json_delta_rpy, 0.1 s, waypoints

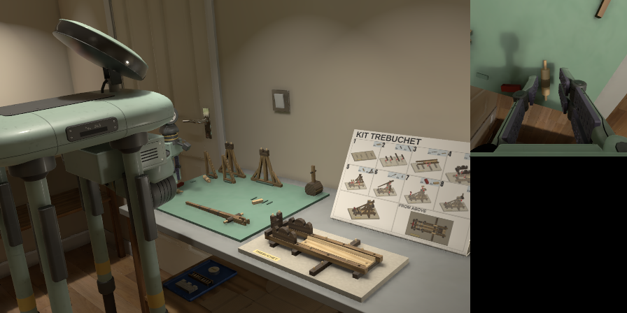R 526 307 900, 0 -1 -100, -94 -34 0, 32. Base. Camera -460 -1110 1454, 65 71 -28, 71 -69 -8

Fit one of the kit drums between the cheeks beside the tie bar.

{"arm": {"position": {"x": -1.8, "y": 24.0, "z": -10.0}, "rotation": {"roll": 0.6, "pitch": -0.1, "yaw": 0.6}}}
